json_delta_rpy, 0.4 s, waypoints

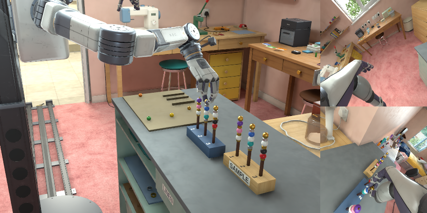R 521 -474 176, 2 0 -100, 21 -98 0, 6, tips 16 36 124, 24 55 125, 6 59 125, -10 42 56, -22 41 51. L 500 375 385, 0 0 -100, -96 -29 0, 96, tips 15 12 123, 21 -106 124, 4 -106 125, -13 -107 122, -28 -104 102. Base. Camera -22 -1452 591, 33 87 -37, 93 -36 0

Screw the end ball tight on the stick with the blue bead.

{"right": {"position": {"x": -0.6, "y": 0.4, "z": -1.2}, "rotation": {"roll": 0.1, "pitch": 0.8, "yaw": -23.3}, "grip": 0.00, "thumb": {"thumb_x": -0.2, "thumb_y": 3.0, "thumb_z": -1.0}, "index": {"index_x": 0.0, "index_y": -1.1, "index_z": 0.0}, "middle": {"middle_x": 0.0, "middle_y": -2.0, "middle_z": -1.0}, "ring": {"ring_x": 0.0, "ring_y": 0.8, "ring_z": -0.9}, "little": {"little_x": 0.4, "little_y": 0.1, "little_z": 0.0}}, "left": {"position": {"x": 0.3, "y": -0.1, "z": -0.1}}, "base": {"forward": 0.0, "left": 0.2, "turn_left": 0.0}}
